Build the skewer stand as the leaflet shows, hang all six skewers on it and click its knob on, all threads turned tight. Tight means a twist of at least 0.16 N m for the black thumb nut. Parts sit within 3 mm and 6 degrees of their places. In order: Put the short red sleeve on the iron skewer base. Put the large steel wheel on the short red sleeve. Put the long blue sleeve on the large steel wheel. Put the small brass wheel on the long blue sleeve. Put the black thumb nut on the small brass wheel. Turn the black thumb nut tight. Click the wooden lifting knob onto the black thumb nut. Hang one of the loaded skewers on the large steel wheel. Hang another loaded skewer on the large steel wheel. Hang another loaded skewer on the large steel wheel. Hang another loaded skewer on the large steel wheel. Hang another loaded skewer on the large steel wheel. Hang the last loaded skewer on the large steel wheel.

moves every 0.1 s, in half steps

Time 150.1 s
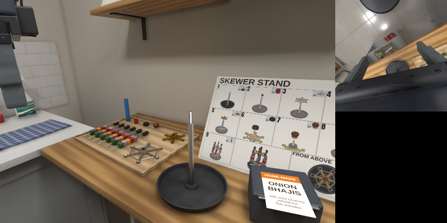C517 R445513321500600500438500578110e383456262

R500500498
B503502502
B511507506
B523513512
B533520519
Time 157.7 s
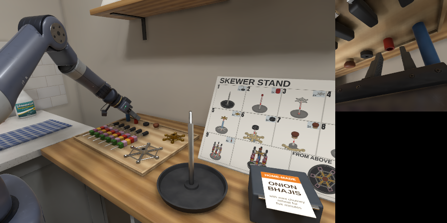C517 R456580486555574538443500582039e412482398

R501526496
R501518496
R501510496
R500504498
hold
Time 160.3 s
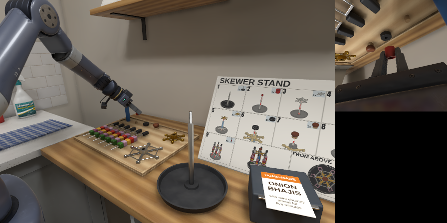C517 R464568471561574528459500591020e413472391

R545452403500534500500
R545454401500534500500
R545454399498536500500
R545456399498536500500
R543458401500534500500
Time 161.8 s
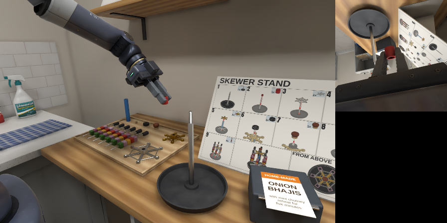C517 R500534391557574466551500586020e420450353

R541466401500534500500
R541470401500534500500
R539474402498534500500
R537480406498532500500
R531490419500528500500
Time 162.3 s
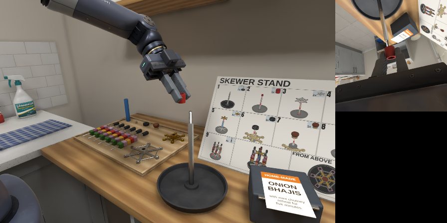C517 R511528365543575450575500566020e424449346

R522498442500520498500
R513500463498512498500
R504500482498506500500
R501500494
R500500498
hold
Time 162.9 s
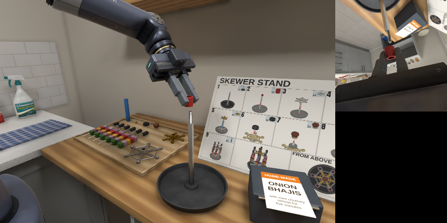C517 R514528359540574446581500559020e427449345

hold
hold
R498500500
R498500502
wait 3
R500502498
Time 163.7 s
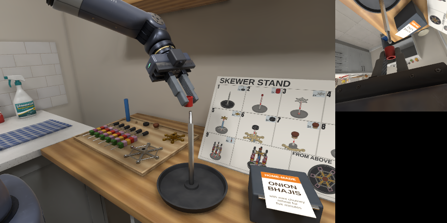C517 R514528359540574446581500559020e427449345

R502504498
R504510499
R504516497
R504522497
R502528498
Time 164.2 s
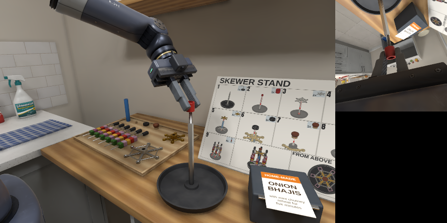C517 R515531359539574446581500559020e429450346

R500532500
R500534500
R500532500
R498530498
R500534498
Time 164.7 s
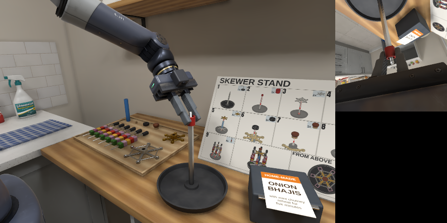C517 R515541359539574446581500559020e433452348

R500544498
R500556500
R500566500
R500570500
R500572498
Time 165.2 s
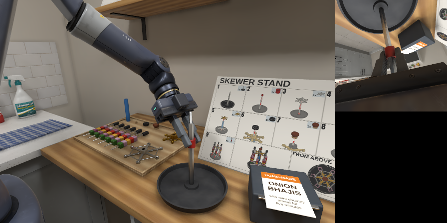C517 R515557359539574446581501559020e440457353

R500572500
R500572500
R500568500
R500564500
R500552500
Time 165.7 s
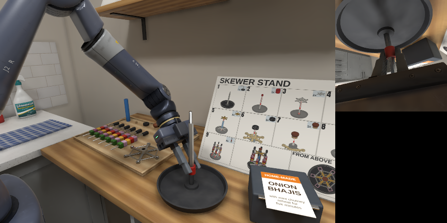C517 R515575359539574446581500559020e449466360

R500540498
R500524500
R500512500
hold
hold
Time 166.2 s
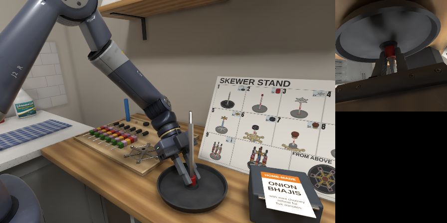C517 R515583359539574446581500559020e452470362

hold
R500498498500500500514
hold
hold
hold
R498496502
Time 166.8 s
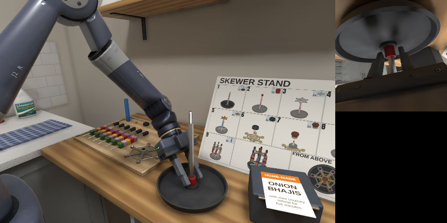C517 R515583359539574446581500559034e452470362

R495490505
R488478515500498498500
R479466525500496498500
R471462539500492500500
R461462549500484502500
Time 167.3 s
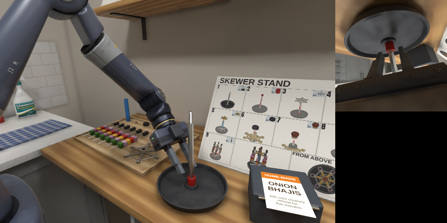C517 R511576365542574447579500562034e446465362

R450470560500474500512
R442480571500466500500
R437492579500460500500
R435502582502458500500
R435508580502458500500
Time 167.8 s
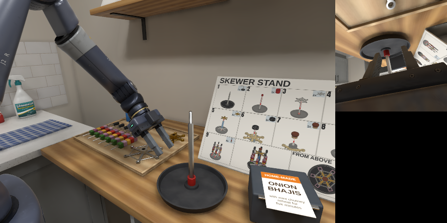C517 R495572385557574463554500584046e431459367

R435510580500456500500
R438514577500458502500
R443518569500464502500
R457516553500472500500
R469514534502480500500
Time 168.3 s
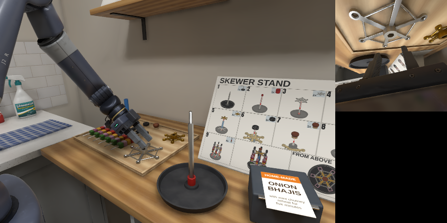C517 R479576404566574485522500598046e422460373

R484508518502488502500
hold
R500500500
hold
hold
R501506496
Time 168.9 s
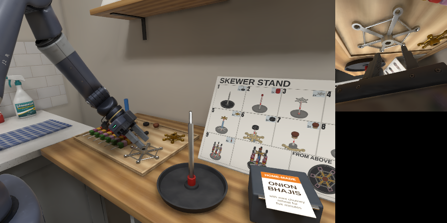C517 R477577407566575489517500599046e421460374

R501514496
R499522496
R499526496
R500522498
R500516498
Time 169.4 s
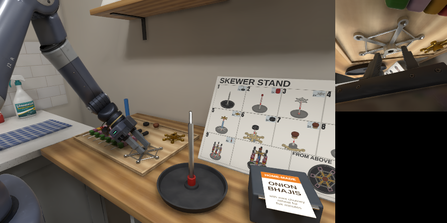C517 R476583406566575489517500599046e422463377

hold
hold
R500500498500500500473
hold
R500500500
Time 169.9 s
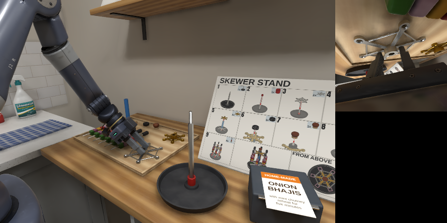C517 R476584406566574489517500599033e423464378

hold
hold
hold
hold
R500500498500500500490
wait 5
R500494498
R500484498
R502464498500502498500
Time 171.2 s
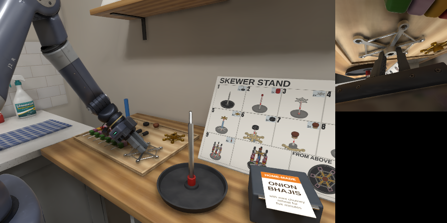C517 R476583406566574488517500599025e422463377

R503446496500508498500
R503424492500514498500
R506408489500520498500
R508398483500528500500
R511398475500532500500
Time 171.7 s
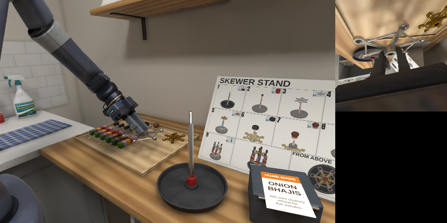C517 R478562405564574479532500595025e417454366

R518400468500534500500
R525404461500534500500
R532412454500534500500
R540420445500534500500
R548430438500534500500
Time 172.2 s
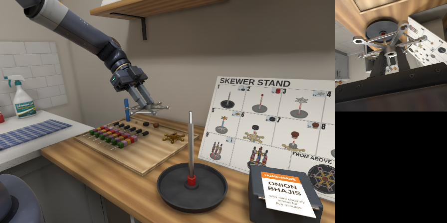C517 R485537394553575460560500580025e416449354

R555440431500534500500
R558456425500534498500
R563468421498534498500
R563482419498532500500
R563492419498532500500
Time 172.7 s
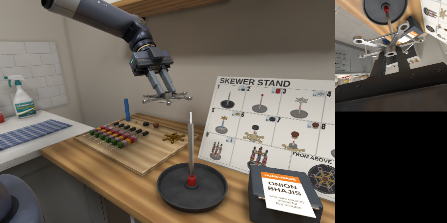C517 R502526374538575445582500557025e424450350

R558504427500530498500
R548512438500526498500
R534514454500518500500
R520510472500512500500
R508504487
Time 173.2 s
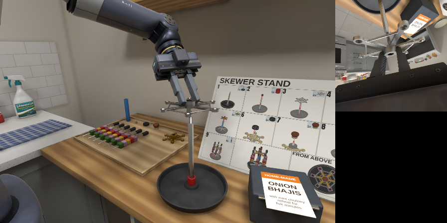C517 R514529360526575439592500539025e434453349

hold
hold
hold
R500502500498500500500
R500506500
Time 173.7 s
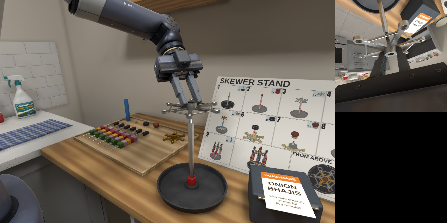C517 R514530359525574438593500538025e435454350

R500516500
R498524500
R498532500
R500536500
R500534498
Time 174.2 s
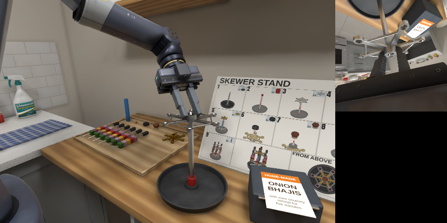C517 R514538359525574437593500538025e437455351

R498530498500498500500
R498536500
R500548500
R500558500
R500566500
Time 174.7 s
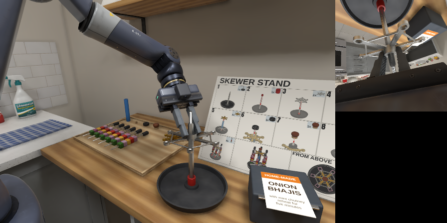C517 R514551359525574438592500538025e441459354

R502574500
R502576500
R502574500
R502570500
R502558500
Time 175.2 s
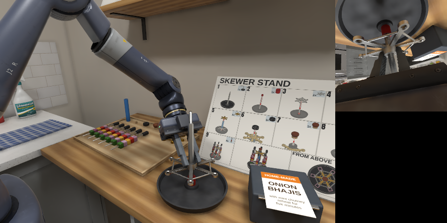C517 R514570359525574437593501538025e449467360

R502544500
R502528500
R502514500
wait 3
R500498500500500500500
hold
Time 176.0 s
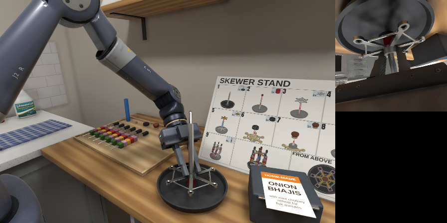C517 R514577359525574437593501538025e452471362

hold
hold
R500498498500500500514
hold
hold
hold
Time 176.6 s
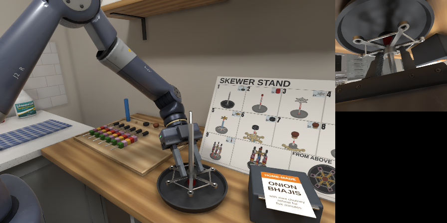C517 R514577359525574437593501538039e453471362

R498496502
R497488508
R494478515
R488466527
R483454538
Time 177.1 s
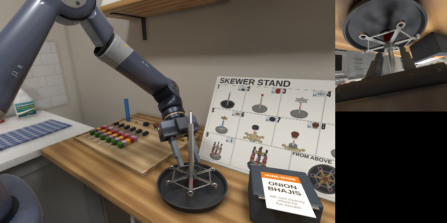C517 R513571364525574437593501538039e450469363

R474444547500498498500
R466440558500496498500
R461436566500492500500
R458438571500484502500
R456440575500476502500
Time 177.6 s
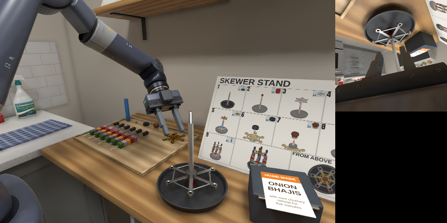C517 R504557380530574439589501545039e438462365

R456444575500472500500
R456446577500468500500
R455448579500466500500
R455450583502466500500
R455452583502466500500
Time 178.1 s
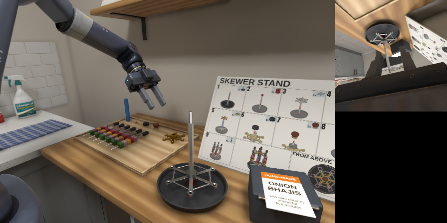C517 R490541404548574453570500572039e425457367

R455454583500466500500
R455454585500466500500
R452458587500466500500
R450462586500466500505
R450464586500466500500
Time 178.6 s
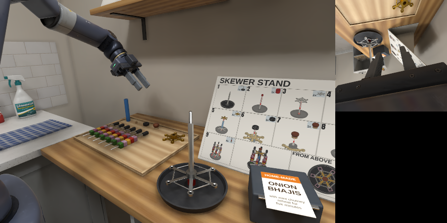C517 R476529429561574471543501590043e415456369

R450466588502466500500
R450470588502468502500
R450474590500466502500
R448480592500466500500
R447486594502466500500
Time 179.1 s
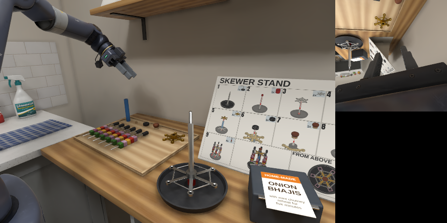C517 R463523451566574489515501599044e409459376

R445492594502468500500
R446500592500472500500
R446512592500478500500
R450526586502484500500
R453540579
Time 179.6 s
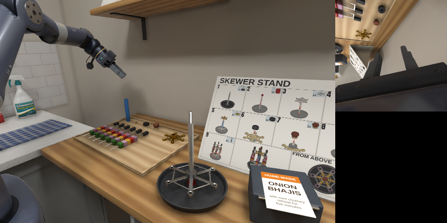C517 R447526479566574505491501600044e403470389

R457554569
R462570558
R470582546
R477592537
R485592524
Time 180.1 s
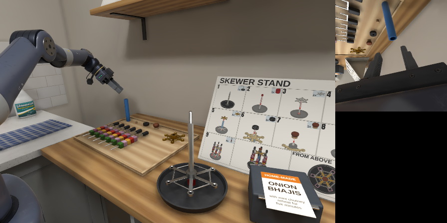C517 R438545492567574505491501600044e399490405

R490588515
R493572507
R498550502502498500500
R500530498
R500512498
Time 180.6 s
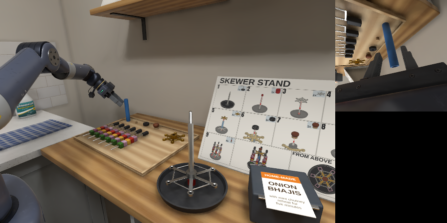C517 R437564495567574506491500600044e398498408

R500502498500500500500
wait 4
R501496496
hold
R501496496
hold
hold
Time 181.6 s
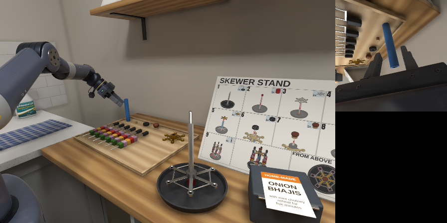C517 R437563495567574506491500600044e398498408

R504502497
R511508495
R519518494
R523522497
R523524497
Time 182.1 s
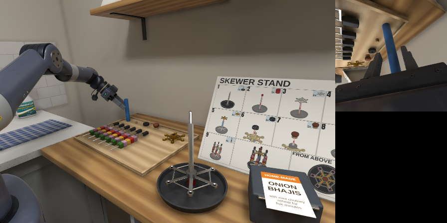C517 R440567495567574506491500600044e400499409

R520520499
R514514498
R508508497
R504504497
hold
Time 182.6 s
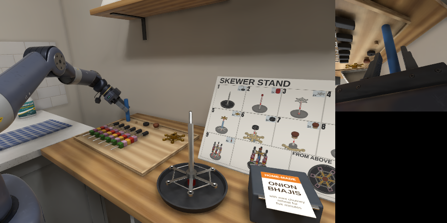C517 R444571495567574506491500600044e402501410

hold
R500498498500500500469
hold
hold
hold
hold
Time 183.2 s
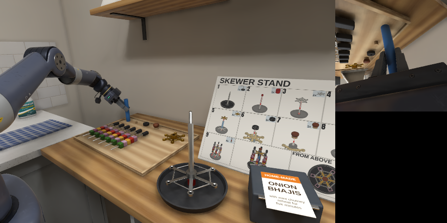C517 R444571495567574506491500600021e402502410

hold
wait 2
R500490498500500500490
R501482496
R501466496
R501452492
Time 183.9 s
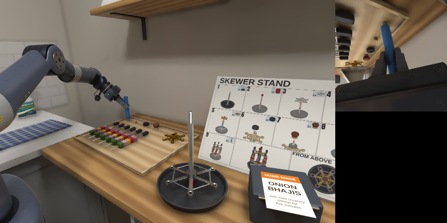C517 R444566495567574506491500600020e402500409

R509442481500504500500
R517438464500508500500
R530438441498512500500
R538446426500516500500
R543456415500520500500
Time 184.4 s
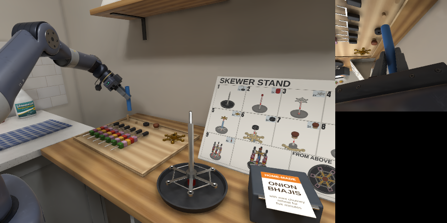C517 R450553484567574501499500600020e404485402

R546462407500520500500
R549464404500520500500
R547466403500522500500
R547468405498522500500
R549468404498520500500
